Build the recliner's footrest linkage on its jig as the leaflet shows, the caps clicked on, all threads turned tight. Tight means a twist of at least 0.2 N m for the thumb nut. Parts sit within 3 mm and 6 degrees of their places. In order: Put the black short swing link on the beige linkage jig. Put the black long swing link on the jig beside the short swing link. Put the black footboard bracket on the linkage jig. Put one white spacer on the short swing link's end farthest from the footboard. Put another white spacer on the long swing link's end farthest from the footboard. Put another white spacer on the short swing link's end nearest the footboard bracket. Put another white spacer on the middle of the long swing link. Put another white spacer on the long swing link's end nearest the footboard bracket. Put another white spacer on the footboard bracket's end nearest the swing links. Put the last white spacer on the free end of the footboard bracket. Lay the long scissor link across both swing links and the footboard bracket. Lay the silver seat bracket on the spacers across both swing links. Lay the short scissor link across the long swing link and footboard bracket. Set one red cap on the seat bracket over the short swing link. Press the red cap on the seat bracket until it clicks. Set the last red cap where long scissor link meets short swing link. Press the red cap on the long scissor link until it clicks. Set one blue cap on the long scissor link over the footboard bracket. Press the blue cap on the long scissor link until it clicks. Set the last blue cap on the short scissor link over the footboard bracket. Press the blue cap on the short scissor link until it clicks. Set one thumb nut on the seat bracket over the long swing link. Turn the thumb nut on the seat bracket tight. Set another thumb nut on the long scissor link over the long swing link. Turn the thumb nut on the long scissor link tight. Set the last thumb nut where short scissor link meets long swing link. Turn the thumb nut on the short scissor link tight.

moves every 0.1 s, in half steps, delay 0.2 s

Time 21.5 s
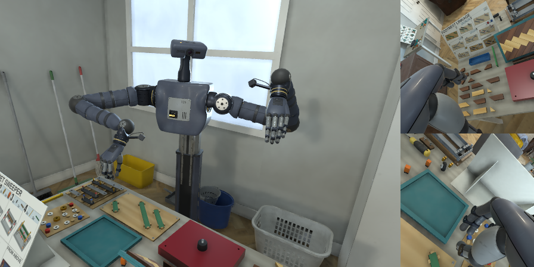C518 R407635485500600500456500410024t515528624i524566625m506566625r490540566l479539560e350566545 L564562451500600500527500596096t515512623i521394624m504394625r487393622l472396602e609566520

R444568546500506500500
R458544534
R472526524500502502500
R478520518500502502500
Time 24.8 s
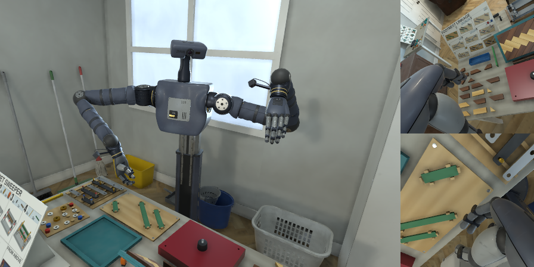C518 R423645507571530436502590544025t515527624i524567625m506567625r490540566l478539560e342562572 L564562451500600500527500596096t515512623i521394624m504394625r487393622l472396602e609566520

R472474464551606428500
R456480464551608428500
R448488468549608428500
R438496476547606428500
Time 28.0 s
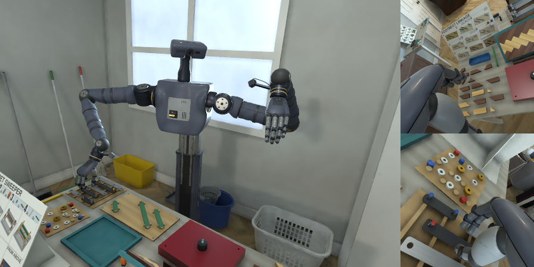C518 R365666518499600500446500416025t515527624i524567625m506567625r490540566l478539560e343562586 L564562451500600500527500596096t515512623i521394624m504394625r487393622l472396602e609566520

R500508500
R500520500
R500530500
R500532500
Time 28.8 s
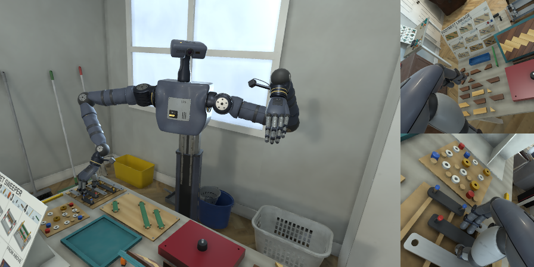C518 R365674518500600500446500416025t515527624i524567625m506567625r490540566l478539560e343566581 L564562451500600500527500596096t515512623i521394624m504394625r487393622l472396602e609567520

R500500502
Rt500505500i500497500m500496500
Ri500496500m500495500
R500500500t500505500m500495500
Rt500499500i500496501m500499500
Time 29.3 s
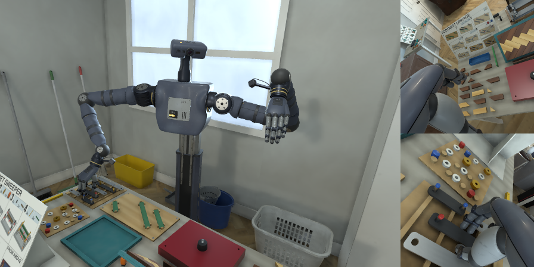C518 R365674518499600500446500416020t515529625i524565625m506564626r490540566l478539560e343567581 L564562451500600500527500596096t515512623i521394624m504394625r487393622l472396602e609566520

Rt500504499i499500500m500498499
Rt500509498i499498499m500496498r500501498l501500498
Rt501514496i499497498m499494497r500500497
Rt501512497i500496499r500500497l501500497
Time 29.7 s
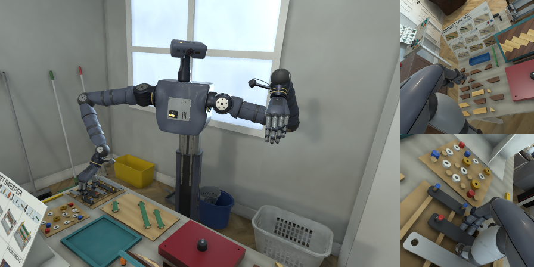C518 R365674518499600500446500416019t515530625i523564625m507564626r490540566l479539559e343567581 L564562451500600500527500596096t515512623i521394624m504394625r487393622l472396602e609566520

Rt501512497i500495499m500493498r500500497
Rm500493498r500500497l501500497
Rr500500497
hold
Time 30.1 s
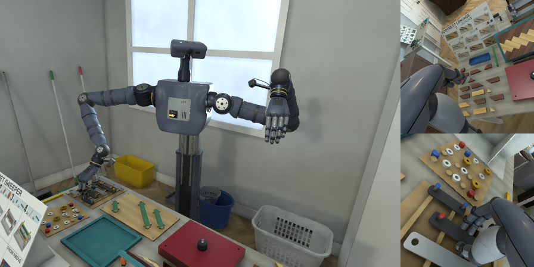C518 R365674518499600500446500416018t515531624i524564625m507563626r490540562l479539556e343567581 L564562451500600500527500596096t515512623i521394624m504394625r487393622l472396602e609566520

Rr500501497l500500498
R500498500
R500486500
R502472498r500501498l500501499
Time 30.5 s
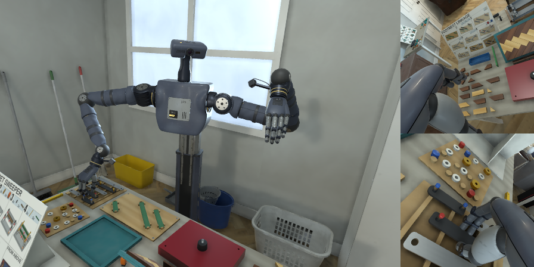C518 R365674518500600501446500416018t515531625i524564625m506563626r490541558l479539553e343566581 L564562451500600500527500596096t515512623i521394624m504394625r487393622l472396602e609566520

R508458496498502502500
R520450492498504500500
R544460480500508500500r499501499l500501499
R570474467500512500500
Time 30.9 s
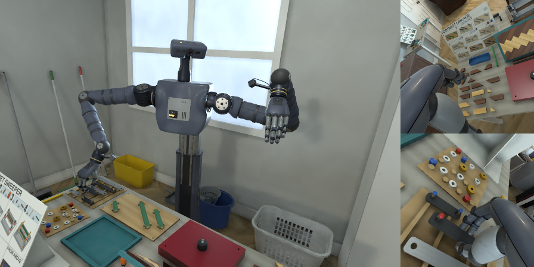C518 R368664517499600499444499417018t515531625i524564625m506563626r490542557l479540552e343564585 L564562451500600500527500596096t515512623i521394624m504394625r487393622l472396602e609566520

R586488459502516500500
R592496457502518500500
R596500457500518500500
R596500459500518500500e539556390
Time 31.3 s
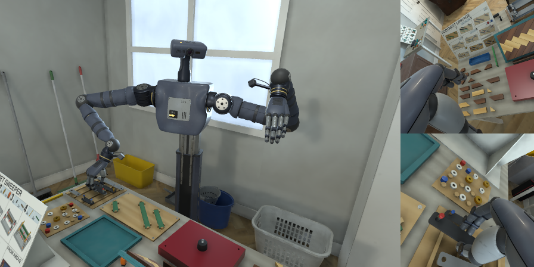C518 R387662508499600500434500424018t515531625i524564625m506563626r490542556l478541551e344571568 L564562451500600500527500596096t515512623i521394624m504394625r487393622l472396602e609566520

R594500459500516500500e551554392
R594500457500516500500e559552400
R594500457500518500500e569552407
R594500457500518500500e577550415
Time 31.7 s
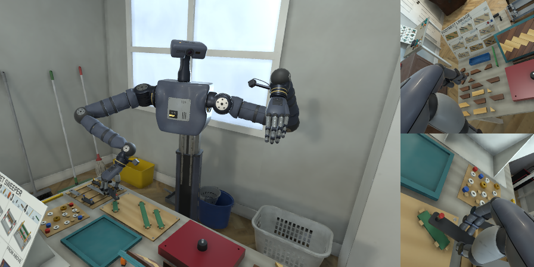C518 R405662500499600500426499432018t515531625i524564625m506563626r490542556l478541551e355584546 L564562451500600500527500596096t515512623i521394624m504394625r487393622l472396602e609566520

R594500457500518500500e583546423
R594500459500516500500e589544431
R594500459500516500500e592538439
R594500459500518500500e596534445
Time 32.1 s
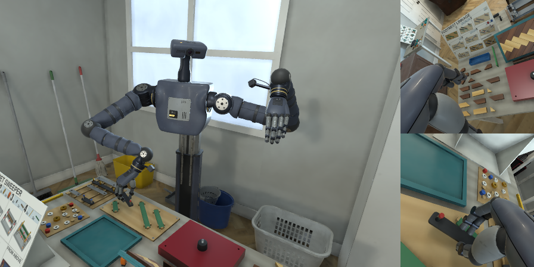C518 R428663490499600500417499444018t515531625i524564625m506563626r490542556l478541551e373594528 L564562451500600500527500596096t515512623i521394624m504394625r487393622l472396602e609566520

R594500459498518500500e600530453
R592500459498516500500e600524459
R590504459500516500500e602518467
R584512463500516500500e600516475
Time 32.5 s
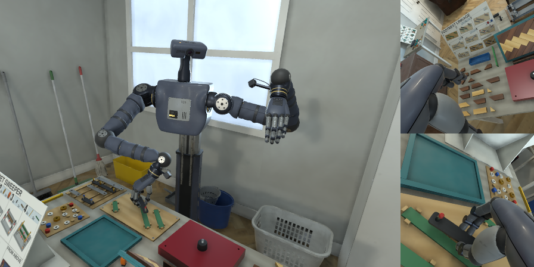C518 R446663481499600500411499455018t515531625i524564625m506563626r490542556l478541551e395601518 L564562451500600500527500596096t515512623i521394624m504394625r487393622l472396602e609566520

R562526472498512500500e578514487
R538536482498508498500
R516534492
R504526498e514516512
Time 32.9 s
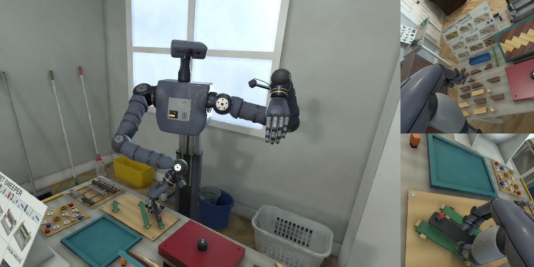C518 R461669475499600500407499464018t516531625i524564625m506563626r490542556l478541551e413604514 L565562451500600500527500596096t515512623i521394624m504394625r487393622l472396602e609566520

hold
R500502500
R500500500
hold
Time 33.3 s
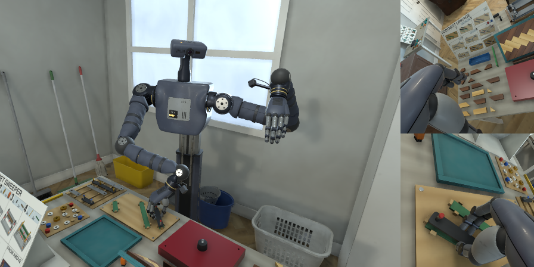C518 R461672475499600500407499464018t516531625i524564625m506563626r490542556l478541551e414606516 L564562451500600500527500596096t515512623i521394624m504394625r487393622l472396602e609567520

R500500502500500502500t500511497i499494498m500494498r500501499l500501499
R500500504496498514500e518508504
R502500506492494522500
R504502504494496516500
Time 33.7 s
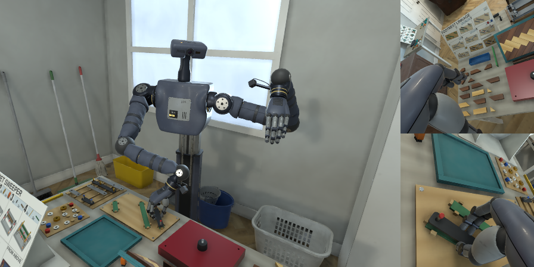C518 R461672475493600498408493463017t515531625i524563625m507563626r490543556l478542551e416607516 L564562451500600500527500596096t515512623i521394624m504394625r487393622l472396602e609567520

R502504502
R502504502
R504502502
R500500502504500488500
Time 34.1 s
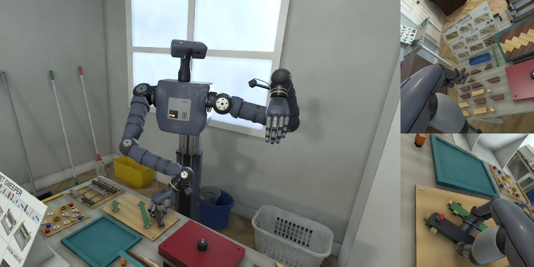C518 R462673476488599496408488462017t515531625i524563625m507563626r490543555l478542551e419607517 L564562451500600500527500596096t515512623i521394624m504394625r487393622l472396602e609566520

R498500500508500478500
R496502500506500482500
R496502500
hold
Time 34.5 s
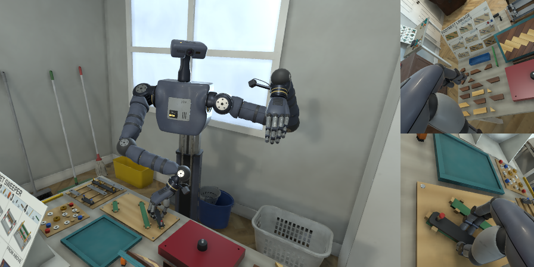C518 R461673476499600500408499462018t515531625i524564625m507563626r490543555l478542551e414608517 L564562451500600500527500596096t515512623i521394624m504394625r487393622l472396602e609567520

R500500500
hold
hold
R500500500t500508498i499496499m499495498
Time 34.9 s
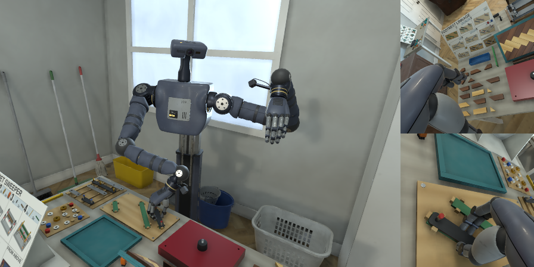C518 R461674476499600500408499461018t515531625i524564625m507563626r490543555l478542551e414608518 L564562451500600500527500596096t515512623i521394624m504394625r487393622l472396602e609567520

Rt500503499i500499499m500498499
Rt500499500i500501500m500501500
Rt500498500i500502500m500502500
Rt500497500i500503500m500503500
hold
Rt500498500i500501500m500502500r500499501l500499501
Rr500499502
R500498500r500499505l501498505
R500486500r500499504l501499504
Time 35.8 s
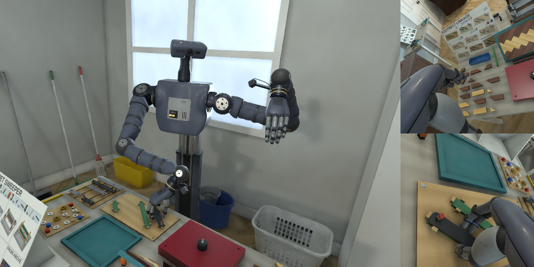C518 R462674476499600500408499461025t515527625i524567625m506568626r490542557l478541552e414608518 L564562451500600500527500596096t515512623i521394624m504394625r487393622l472396602e609567520

R498470502m500499500r500499506l501499506
R494460504r500499505
R484456510500498500500r500499505l501499504
R464466526500492500500r500500502l500500502
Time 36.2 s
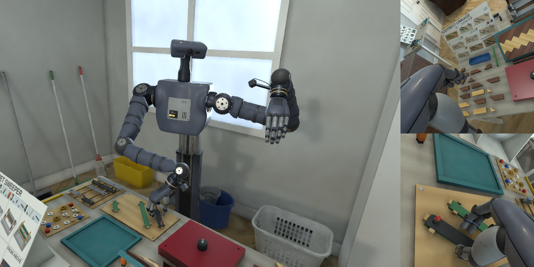C518 R461668476499600500408499461025t515527625i524567625m506567626r490541563l479539558e412607517 L564562451500600500527500596096t515512623i521394624m504394625r487393622l472396602e609567520

R440480542502488500500r500500501l500500501e424490513
R424490553502486500500e406488525
R416496559500484500500e400486537
R414500563500482500500e400482545
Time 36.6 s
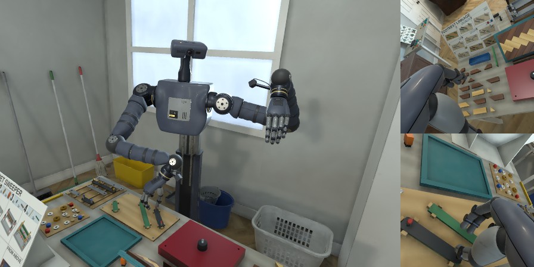C518 R447663486500600500412500453025t515527625i524567625m506567626r490540566l479539560e397605520 L564562451500600500527500596096t515512623i521394624m504394625r487393622l472396602e609567520

R414500563502482500500e402476551
R414500561502482500500e406470557
R414500561500482500500e410464563
R414500561500482500500e411458571
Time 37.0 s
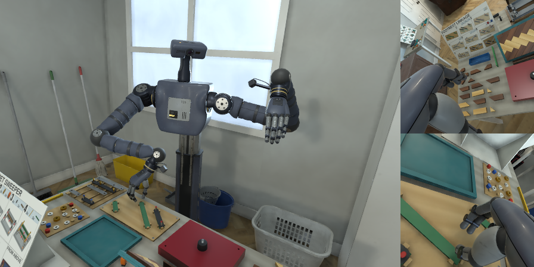C518 R428663499500600500419500441025t515527625i524567625m506567626r490540566l479539560e375599531 L564562451500600500527500596096t515512623i521394624m504394625r487393622l472396602e609567520

R414500561500482500500e417452577
R414500561502482500500e421444585
R414498561502482500500e429440595
R414498561500484500500e437436606
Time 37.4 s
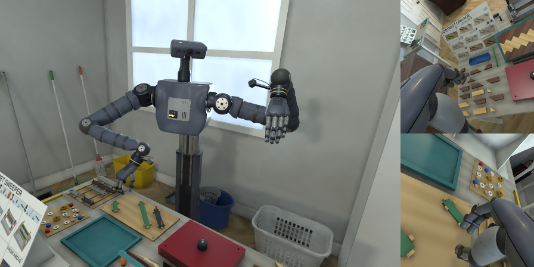C518 R411663511500600500427500431025t515527625i524567625m506567626r490540566l479539560e356589548 L564562451500600500527500596096t515512623i521394624m504394625r487393622l472396602e609567520

R414500563500484500500e449432616
R414500563500482500500e461426622
R416500561500482500500
R422502555500484500500
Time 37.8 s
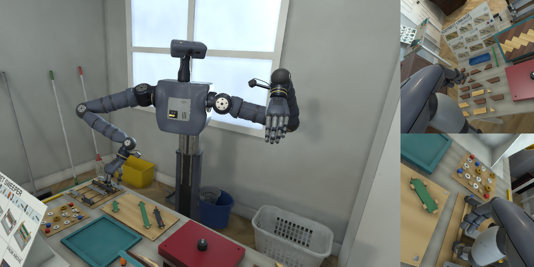C518 R390662527500600500438500421025t515527625i524567625m506567626r490540566l479539560e344574573 L564562451500600500527500596096t515512623i521394624m504394625r487393622l472396602e609567520

R432504549500486500500
R452510536500490500500
R472516520
R486512508
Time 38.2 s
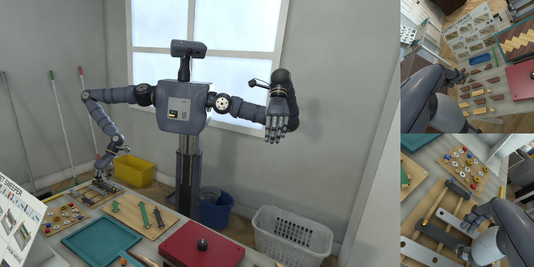C518 R378663535500600500446500416025t515527625i524567625m506567626r490540566l479539560e343562593 L564562451500600500527500596096t515512623i521394624m504394625r487393622l472396602e609567520

R496504502500500500500
hold
hold
R500510500
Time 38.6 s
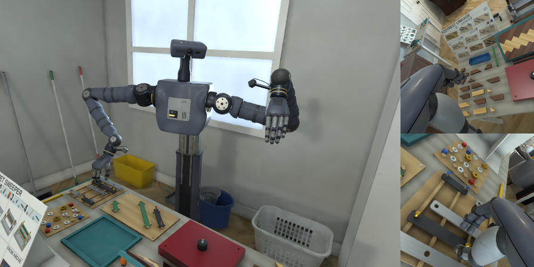C518 R376665536500600500446500416025t515527625i524567625m506567626r490540566l479539560e344562594 L564562451500600500527500596096t515512623i521394624m504394625r487393622l472396602e609567520

R500522498
R498532498500498500500
R498534498
R500528500
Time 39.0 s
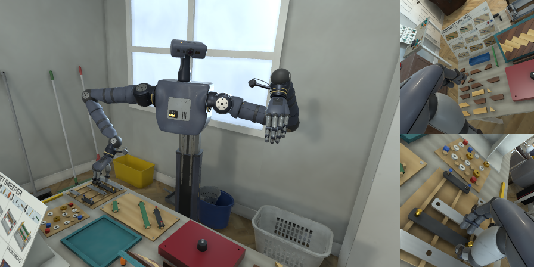C518 R376670536500600500447500415025t515527625i524567625m506567626r490540566l479539560e343564591 L564562451500600500527500596096t515512623i521394624m504394625r487393622l472396602e609567520

R500520500498500500500
R500510500
Rm500502500
hold
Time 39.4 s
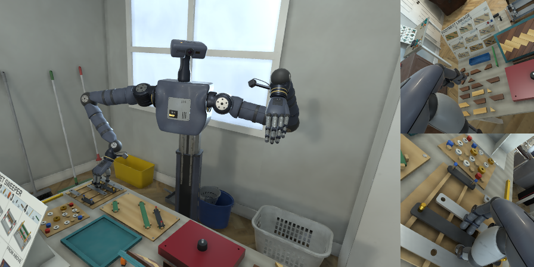C518 R376674536500600499447499415024t515527625i524567625m506565625r490540566l479539560e343567588 L564562451500600500527500596096t515512623i521394624m504394625r487393622l472396602e609567520

Rt500505500i500497500m500496500
R500502500t500506500
Rt500506500i500496501m500499501
Rt500500499i500496500m500502500
Rt500500499i500495500
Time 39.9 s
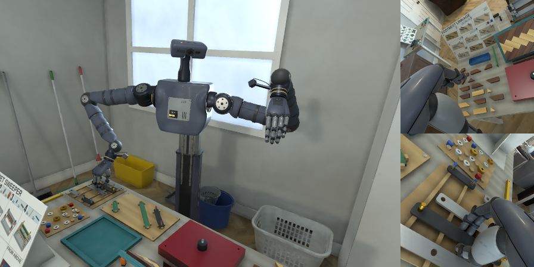C518 R376674536499600499447499415020t515529625i524565625m506563625r490540566l479539560e343567588 L564562451500600500527500596096t515512623i521394624m504394625r487393622l472396602e609567520

Rt500507498i500498499m500496499
Rt501512498i499498499m500494499r500500498l500500498
Rt501516496i499496498m500493498r500500497l501500497
hold
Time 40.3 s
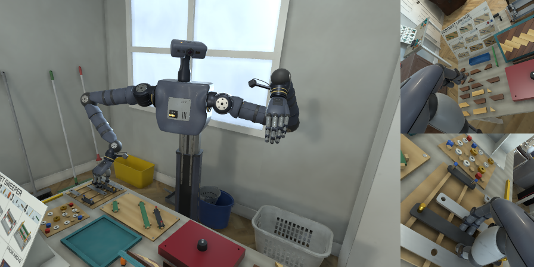C518 R376674536500600499447499415019t515529624i524563626m506563625r490540566l479539560e343567588 L564562451500600500527500596096t515512623i521394624m504394625r487393622l472396602e609567520

Rt501513496i499494498r500500497l501501497
Rr500500497
Rl500500498
Rr500500497l500500498
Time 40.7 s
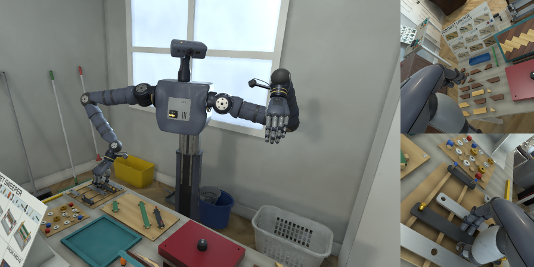C518 R376674536499600499447499415017t515531624i524563625m507563626r490540562l479540556e343567588 L564562451500600500527500596096t515512623i521394624m504394625r487393622l472396602e609567520

R500498500
R500486500r500501497l500501498
R500472498
R508456492500502500500
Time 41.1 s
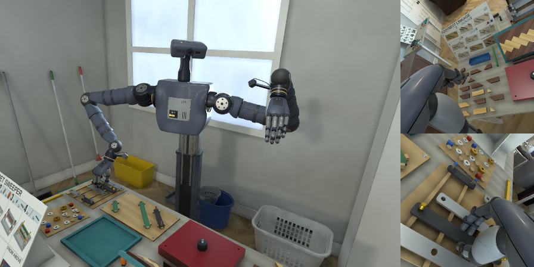C518 R376673536500600500447500415017t515531624i523563625m507563626r490540558l479540553e343566589 L564562451500600500527500596096t515512623i521394624m504394625r487393622l472396602e609567520

R520448484500504500500r500501499l500501499
R542458466500510500500
R562476448500518500500
R576490437500520500500m499493497r499501499l500500499
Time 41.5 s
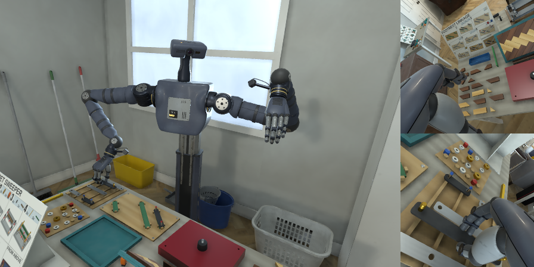C518 R379664534499600500444499417017t515531624i523563625m507563626r490541557l478541552e343565589 L564562451500600500527500596096t515512623i521394624m504394625r487393622l472396602e609566520

R582496435502522500500
R584498435502522500500e537576374
R584500435500522500500e549570376
R585500433500522500500e561566386
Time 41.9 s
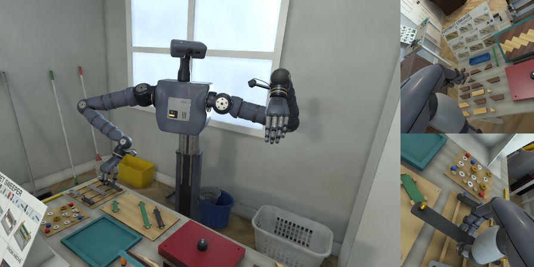C518 R398662518500600500431500428017t515531624i523563625m506563625r490542556l478542551e348581565 L564562451500600500527500596096t515512623i521394624m504394625r487393622l472396602e609567520

R585498433500522500500e571562399
R582498435500522500500e579554409
R582500435500522500500e583548417
R582500435500522500500e589542425
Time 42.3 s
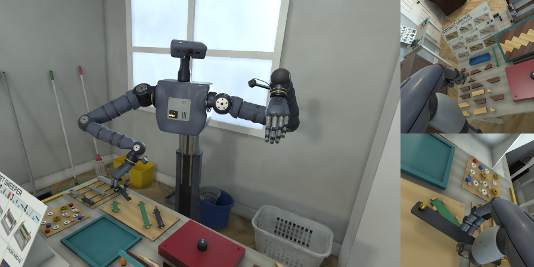C518 R414662506500600500421500439017t515531624i523563625m506563625r490542556l478542551e363594542 L564562451500600500527500596096t515512623i521394624m504394625r487393622l472396602e609566520

R582500435498522500500e593538433
R580504435498522500500e594532441
R576512441500520500500e592526451
R558524454500516500500
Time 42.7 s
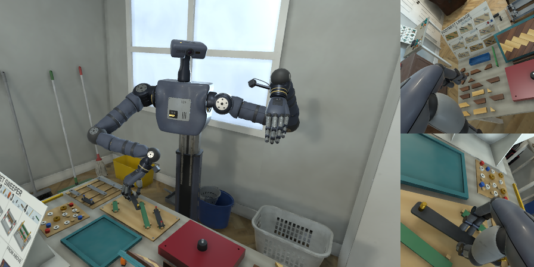C518 R435663489500600500410500456017t515531624i523563625m506563625r490542556l478542551e383603527 L564562451500600500527500596096t515512623i521394624m504394625r487393622l472396602e609567520

R536534470498510500500
R516534486498504500500
R502526498
R498514500
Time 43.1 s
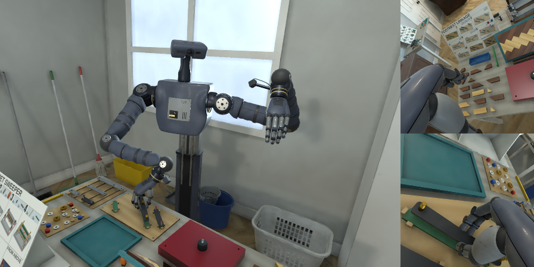C518 R444669482499600500407500463017t515531624i523563625m506563625r490542556l478542551e396607523 L565562451500600500527500596096t515512623i521394624m504394625r487393622l472396602e609566520

hold
hold
hold
R500500502496500512500
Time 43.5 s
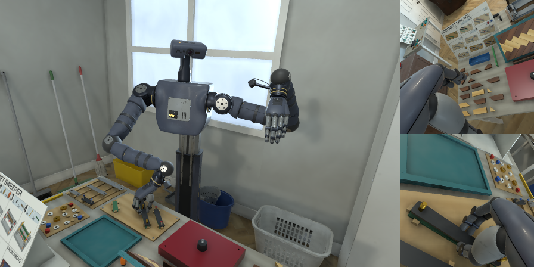C518 R444672482500600500407500463017t515531624i523563625m506563625r490542556l478542551e396608523 L564562451500600500527500596096t515512623i521394624m504394625r487393622l472396602e609567520

R500500502492498522500
R502502502494498518500
R502504502
R504504502
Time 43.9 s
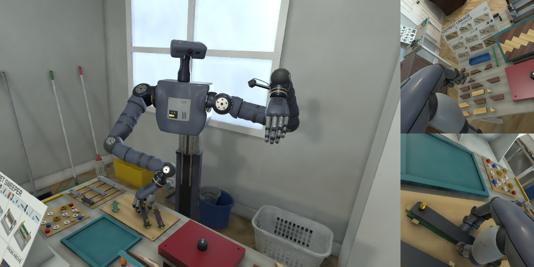C518 R443672482490599496408489463017t515531624i523563625m506563625r490542556l478542551e400608522 L564562451500600500527500596096t515512623i521394624m504394625r487393622l472396602e609567520

R506502502502500498500
R502500502506500486500
R496500500508500478500e466490508
R496500500506500484500
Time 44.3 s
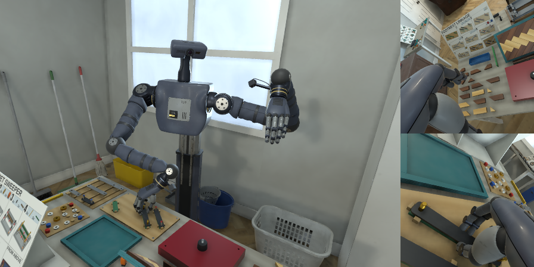C518 R444673482492600498408492463017t515531624i523564625m506563625r490542556l478542551e399609522 L564562451500600500527500596096t515512623i521394624m504394625r487393622l472396602e609567520

R498500498
R500500500500500498500
R500500500
hold
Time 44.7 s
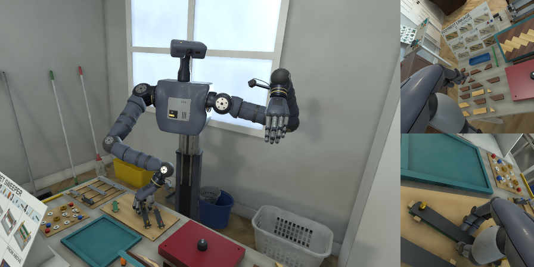C518 R444673482500600501407500462017t515531624i523564625m506563625r490542556l478542551e396608523 L564562451500600500527500596096t515512623i521394624m504394625r487393622l472396602e609567520

Rt501512497m500492497r500501500
Rt500509498i500496499m500494498
Rt500503499i500499499m500498499r500500499
R500500500t500499500i500501500m500501500r500499500
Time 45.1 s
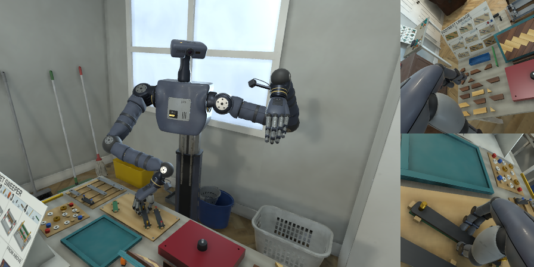C518 R444673482500600501407500462018t515531624i524564625m507563625r490543556l478542551e396608523 L564562451500600500527500596096t515512623i521394624m504394625r487393622l472396602e609567520

Rt500498500i500502500m500502500
Rt500498500i500503500m500503500
hold
Rt500499500i500501500l500500501
Rr500499502l500500503
R500498500r500499506l500499503
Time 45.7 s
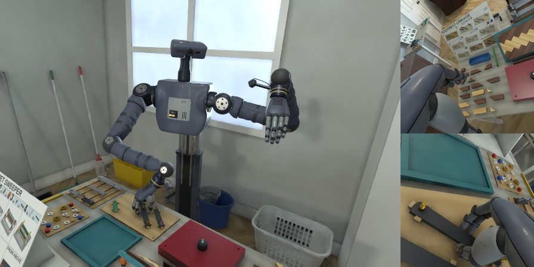C518 R444673482500600501407500462024t515528625i524567625m507567625r490542556l478541551e396608523 L564562451500600500527500596096t515512623i521394624m504394625r487393622l472396602e609567520

R500486500r500499505l501498505
R498472500l501499503
R494462502r500500502
R486458504500498500500r500500502l500500502
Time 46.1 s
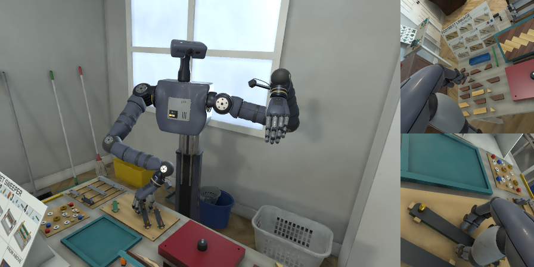C518 R444669482500600501407500462024t515528625i524567625m507567625r490541562l478540556e396607523 L564562451500600500527500596096t515512623i521394624m504394625r487393622l472396602e609567520

R464466510500492500500r500500502
R438478518500486500500r500500502e430470517
R418488521500480500500r500500502l501500502e412462531
R406494523500476500500r500500502e404460547
